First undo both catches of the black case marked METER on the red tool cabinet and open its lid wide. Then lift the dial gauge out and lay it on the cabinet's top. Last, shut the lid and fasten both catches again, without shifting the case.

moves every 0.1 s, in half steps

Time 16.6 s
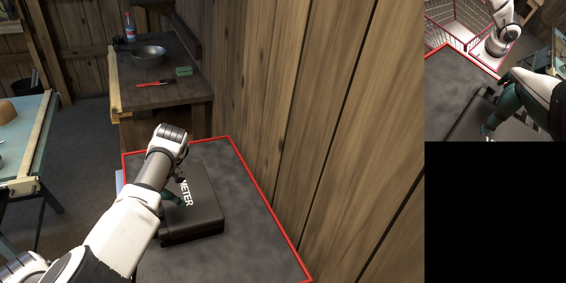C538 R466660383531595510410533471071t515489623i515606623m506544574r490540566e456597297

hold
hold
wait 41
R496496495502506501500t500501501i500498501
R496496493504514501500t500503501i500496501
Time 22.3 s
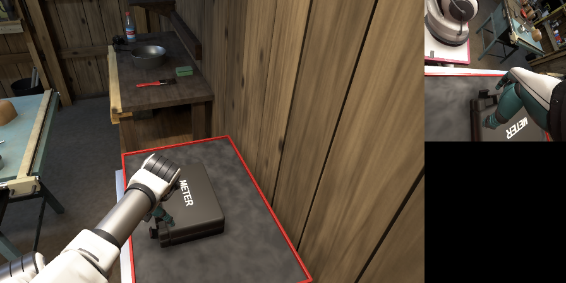C538 R462662378532594510415524547051t515501624i515590625m506544574r490540566e437596275

R491498490513534502500t500505500i500496500
R493498490513534502500t500504500i500496500
R492500488512532505500t500504500i500496500
R492500488514532504500t500504500i500495500
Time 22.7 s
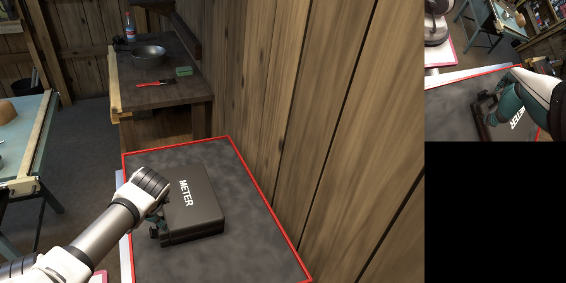C538 R461662376532594510427518566044t515506624i515586625m506544574r490540566e427596269

R492500488513534502500t500504500i500495500
R492500488511534503500t500504500i500495500
R491498490511534503500t500504500i500496500
R493500490513534502500t500504500i500495500
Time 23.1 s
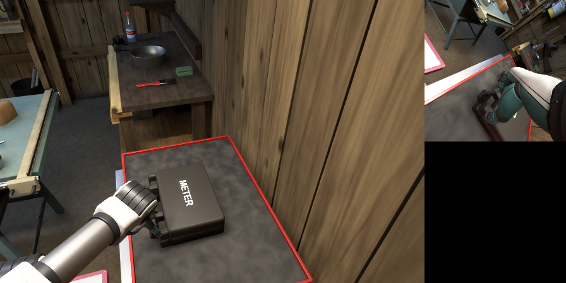C538 R459662374532594510449509585035t515511624i515579626m506544574r490540566e416594264

R493500490513532502500t500504500
R493502490511532503500t500504500i500497500
R500516494507522502500t500504500
R508532498504510501500t500504500
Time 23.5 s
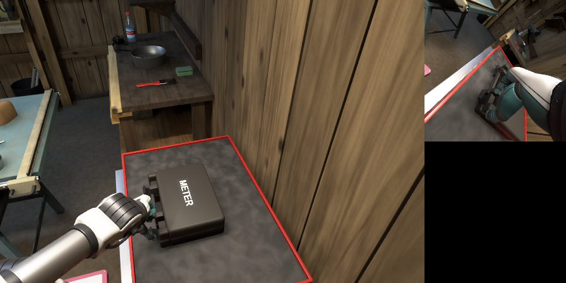C538 R458663373533594510467502594029t515516624i515575626m506544574r490540566e406592263

R515536502502504501500t500508499i500491499m500500499
R518528503t500502500i500499500m501500500
R518516503m500500501
R518506503m500500501
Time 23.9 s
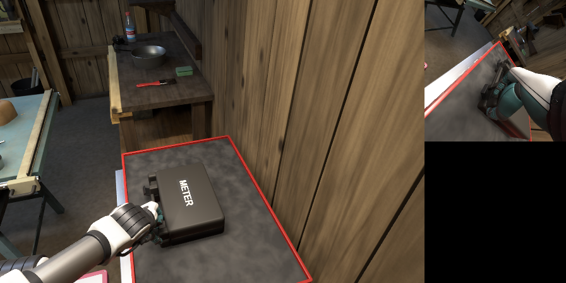C538 R462671374532594510470500595023t515520624i515573625m507544574r490540566e411592265

R511500503
hold
hold
R499496496
Rt500506500i500495500
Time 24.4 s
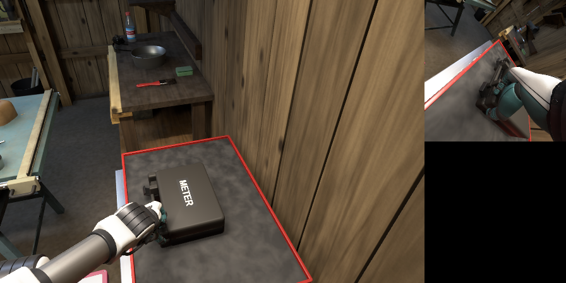C538 R464671375532594510470500595024t515520625i515574626m506544575r490540566e413592266

hold
Rt500506500i500495500
Rt500505500i500495500
Rt500504500i500495500
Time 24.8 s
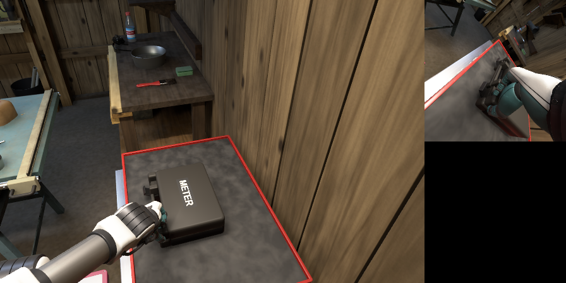C538 R464671375532594510470500595014t515527625i516568626m506544575r490540566e413592266

Rt500504500i500494500
Rt500504500i500494500
Rt500501499i500498499
Rt500505498i501494498m500500499
Rt500509497i501490496m500500497r500500497
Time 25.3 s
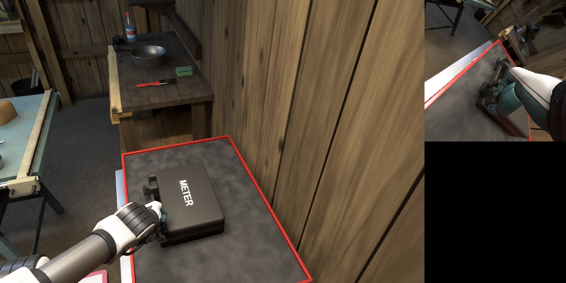C538 R464671375532594510470500595010t515529624i516565626m506544574r490540566e413592266

Rt500510498i501489497
R499484498m500500497r500500497
R504468499501500498500m500500497r500500497
R508452500m500500497
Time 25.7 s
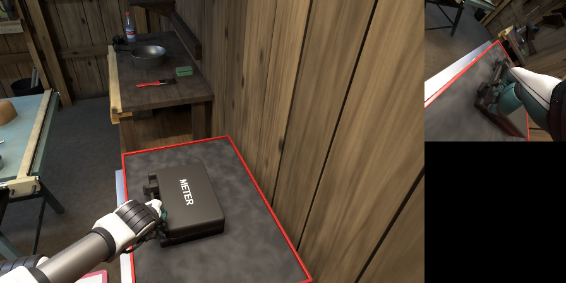C538 R464669375533594510470500595009t515530624i515564625m507544571r490540562e412592266

R515438502501500498500m500500497r500501497
R527422506501500498500
R538412509501500496500m500500497r500501497e501484518
R548410515501500496500
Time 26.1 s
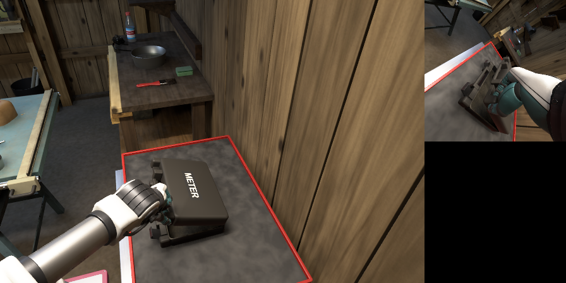C538 R470653377535593511470500595009t515530624i515564625m507544567r490541558e411590267

R555418517503500495500m500500497r500501498
R567424519
R571434520501500496500t501510497m500501498r500501499
R580444524499500498500
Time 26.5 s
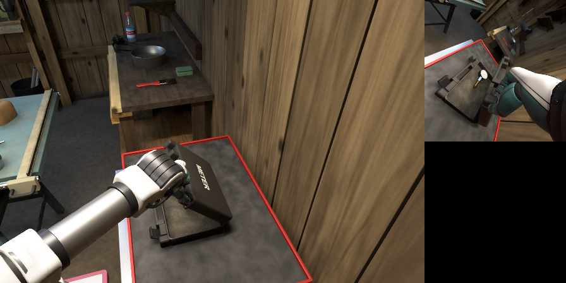C538 R485638381537592512470500595009t515529625i515563625m507544564r490542556e419587274

R587452526499500502500
R592462526497502511500
R594472528496502516500
R594484528495500516500
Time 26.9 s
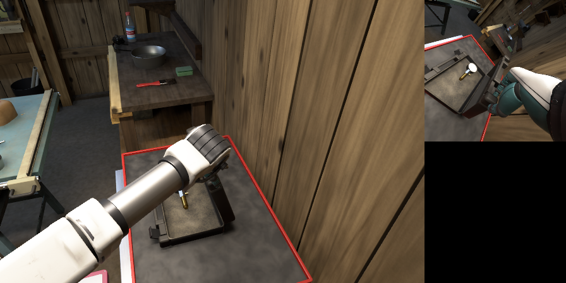C538 R504630387530595510470500595010t515529624i515563625m507545564r490542556e436587287

R587494526494500514500
R569498521495500512500
R545502511499502509500t500508498i501493498m500500499r500501500
R522500504t500503499i500498499m500500499r500501500
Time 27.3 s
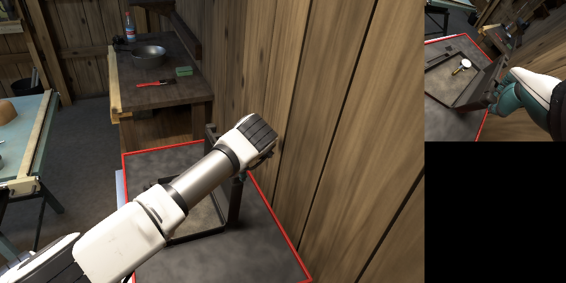C538 R519631392520598507470500595010t515529624i515563625m507545563r490543556e452592298

R508496498t500499500i500501500m500500501r500499500
R499494496499500498500t500497500i500503500m500500501r500499500
R499496496t500495500i500505500
Rt500492500i500508500m500501503r500499504
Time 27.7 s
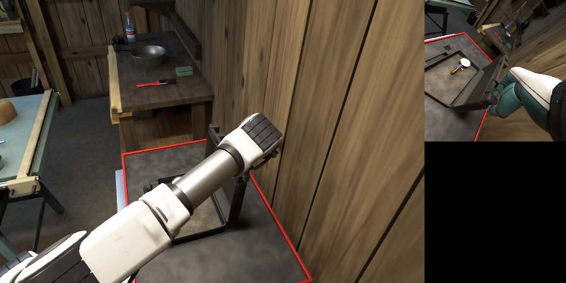C538 R520631392520598506470500595015t515526624i515567625m507545564r490542556e453592299

Rt500495500i500506500m500499507r500499505
Ri500504500m500498508r500500506
R497496497500498500500i500502500m499499506r500499506
R499498498501492502500m499500504
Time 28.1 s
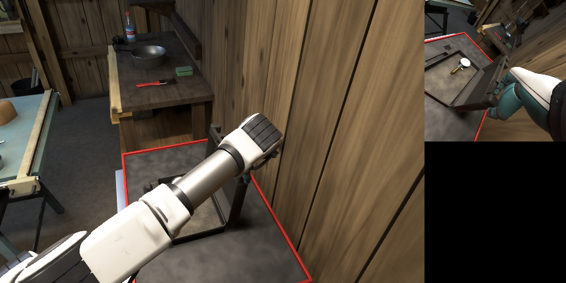C538 R520631392520598506470500595022t515521624i515573625m506543572r490541563e453592299

R501498498502486501500r500499503
R503500497503478503500m500500501
R505500496501472504500t500499500i500501500
R508500500502470506500
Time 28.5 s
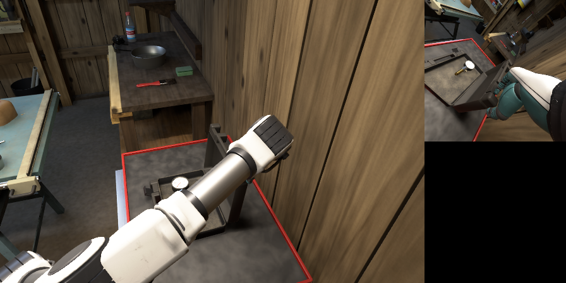C538 R521631392517598510455498590023t515521624i515574625m506544574r490540566e459598301

R509500501502468508500t500498500i500501500
R509500501503468510500
R509500501503470510500t500498500i500501500
R507500502503470510500t500499500
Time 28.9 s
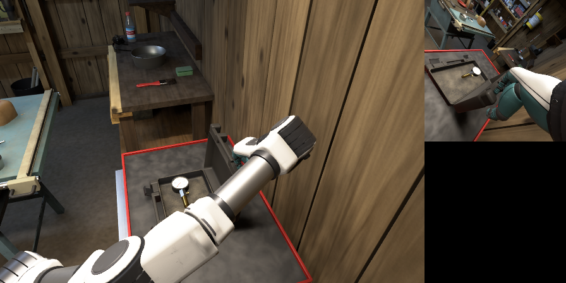C538 R523632394508598516436493577026t515519624i515576625m506544574r490540566e470607307

R507500504503472511500t500501500i500499500
R507500508511480515500t500506499i500495499m500500499r500500499
R505502511518486519500t501508499i501492499m500500497r500500497
R504502507522494518500t501509499i501491499m500500497
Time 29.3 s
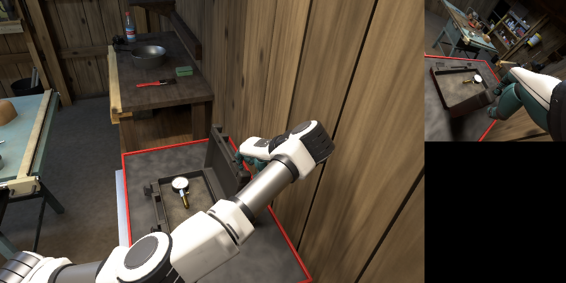C538 R525632396494597524426479564019t515524624i515571625m506544572r490540565e478616315

R503502503522500518500t500497501i500502501m500500502r500500501
R503500497524504516500i499505501m500500502
R503498497527508515500t499492501m500500502
R505498494527510515500t500497500i500503500m500500501r500500501
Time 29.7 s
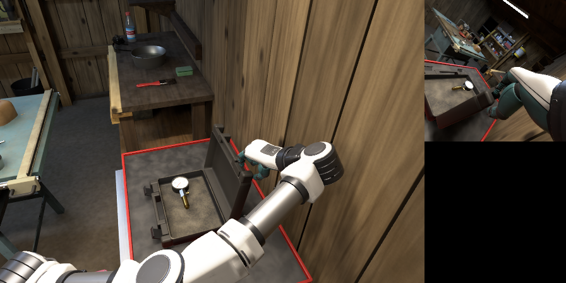C538 R525633398483590541431459560022t515521625i515572625m506543573r490540565e481624310

R504498493527510515500t500498500i500503500e504536459
R502498493527510515500
R502498493527510515500
R504500493527510515500
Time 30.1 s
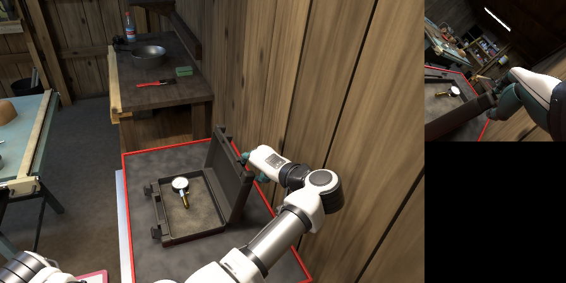C538 R526632398478577560441440555026t515519625i515575625m506543574r490540566e481632301

R502500493527510513500t501498500i500501500e500534465
R502498493526508509500e495520468
R502498493523508508500t501496500i500503500e491512471
R501498496521508508500e492510475
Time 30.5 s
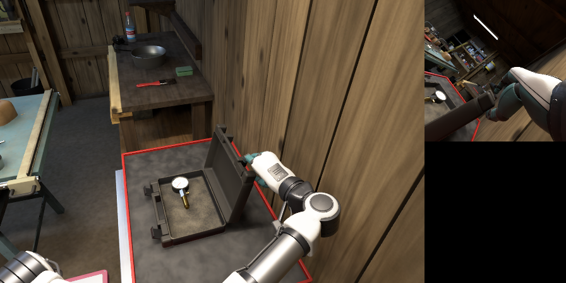C538 R527632397476563574450427546029t515516625i515577625m506543574r490540566e480637294

R500500494521508506500t501495500i500504500e492512475
R503500495523510506500e493512477
R503500495523510506500t502495499i500503500e493512477
R501500496523508506500t502496499e494514481
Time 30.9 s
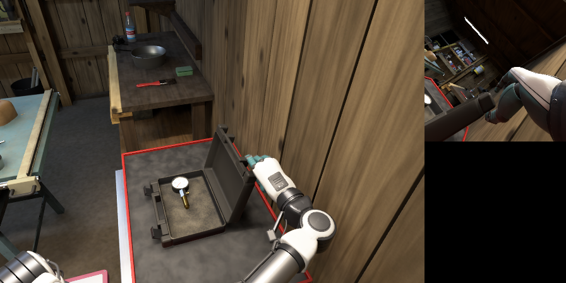C538 R528632397479549585456418537035t514512624i515581625m506543574r490540566e478639288

R503500495523508506500t502493500i500505500e497516484
R511504497521510508500e499516490
R518508499519510509500t501493500i500505500e503518497
R523510501519510509500t501495500i500504500e507520502
